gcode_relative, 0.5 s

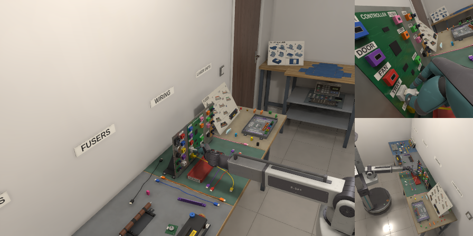R 825 -328 969, 88 -21 -43, -22 -97 1, 0, tips 15 35 122, 16 60 122, 7 32 70, -8 29 63, -17 31 56. Base. Camera 373 1015 1964, 34 -81 -47, -93 -35 -6

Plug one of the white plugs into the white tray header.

G91 G1 X0.6 Y-0.9 Z-0.7 A-2.0 B-1.6 C2.9 S0.0
